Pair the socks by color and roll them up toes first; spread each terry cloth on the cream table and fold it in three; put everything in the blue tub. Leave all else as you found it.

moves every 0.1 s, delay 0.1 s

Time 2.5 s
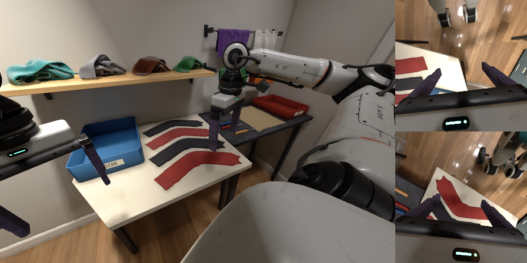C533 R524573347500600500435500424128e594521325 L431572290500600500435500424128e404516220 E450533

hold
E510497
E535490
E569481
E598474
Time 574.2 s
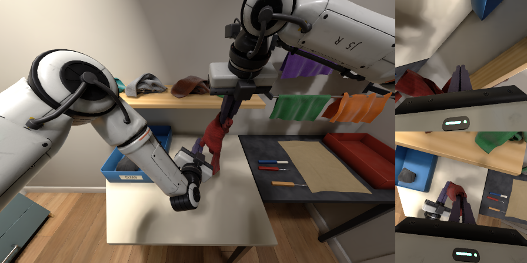C538 R521555336497593537600500509007e592517291 L502594357515516597419446522003e457517296 E500538

hold
hold
hold
hold
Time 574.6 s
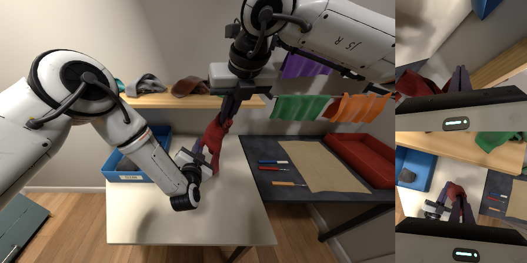C538 R521555336497593537600500509007e592517291 L502594357515516597419446522003e457517296 E500538

hold
hold
hold
hold
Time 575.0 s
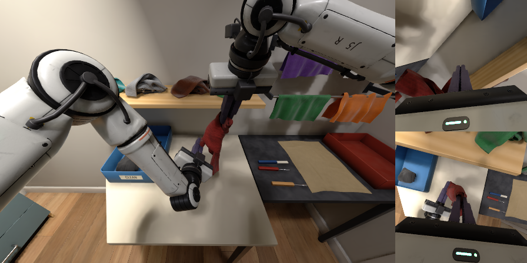C538 R521555336497593537600500509007e592517291 L502594357515516597419446522003e457517296 E500538

hold
hold
hold
hold
hold
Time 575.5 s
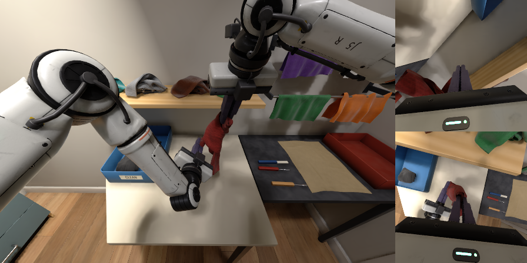C538 R521555336497593537600500509007e592517291 L502594357515516597419446522003e457517296 E500538

hold
hold
hold
hold
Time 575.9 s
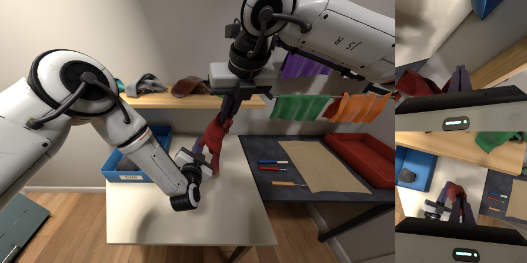C538 R521555336497593537600500509007e592517291 L502594357515516597419446522003e457517296 E500538

hold
L500500500500500500535
hold
hold
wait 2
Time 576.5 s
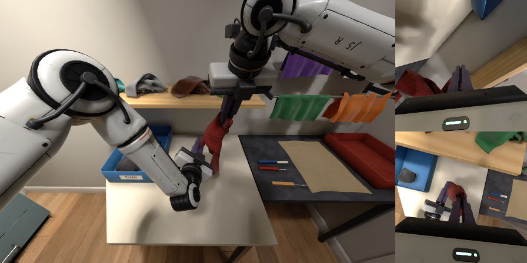C538 R521555336497593537600500509007e592517291 L502594357515516597419446522015e457517296 E500538

hold
hold
hold
hold
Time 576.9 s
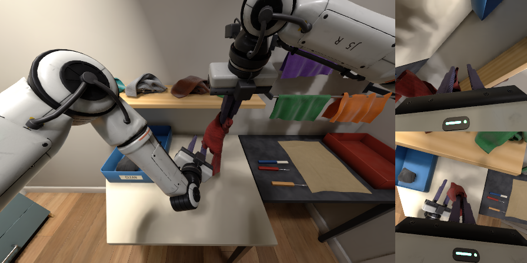C538 R521555336497593537600500509007e592517291 L502594357515516597419446522038e457517296 E500538

hold
hold
L494496494
L488493488
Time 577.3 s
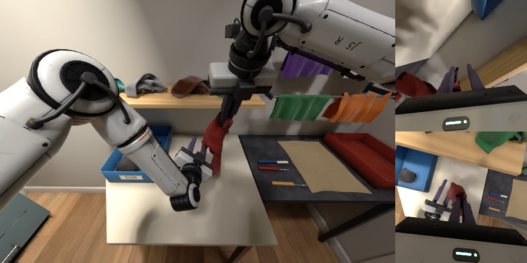C538 R521555336497593537600500509007e592517291 L502594356515516597419446522038e457517296 E500538

L484491483499499500500
L481491482498499499500
L481495485495497495500
L483499490492495492500
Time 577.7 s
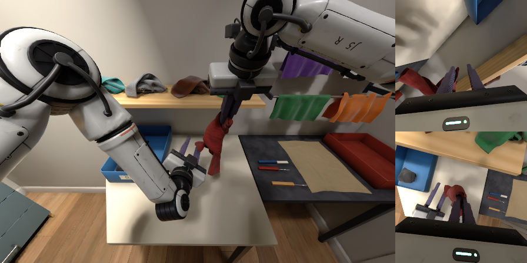C538 R521555336497593537600500509007e592517291 L495591349515519597418448523038e453512295 E500538

L486501492490494491500
L487501492489494491500
L488501492488494490500
L488501492489494490500
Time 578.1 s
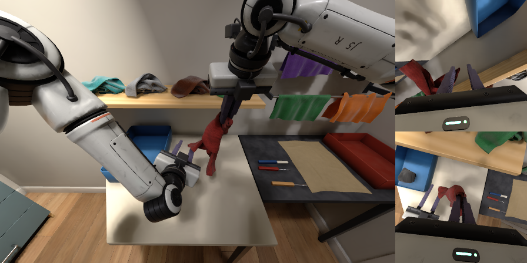C538 R521555336497593537600500509007e592517291 L488591345510533594409464522038e443507294 E500538

L488501492489494491500
L489501492489494491500
L490501492489494491500
L490501493489494490500
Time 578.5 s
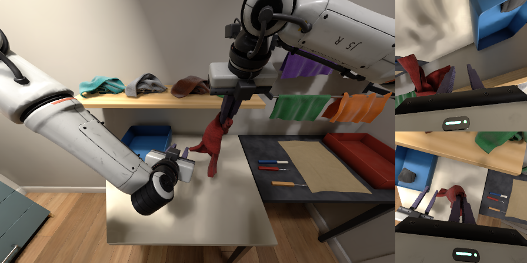C538 R521555336497593537600500509007e592517291 L483591342507547588403481518038e432503292 E500538

L491502493489494490500
L491502493489493491500
L492501493489494491500e471502492
L492501494489494491500e466508493
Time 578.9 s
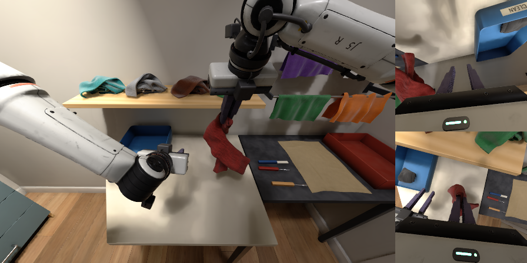C538 R521555336497593537600500509007e592517291 L479592339506560580400498510038e421501289 E500538

L492502494488494490500e470507491
L493502494489494490500
L494500495489494491500
L495501495489494491500
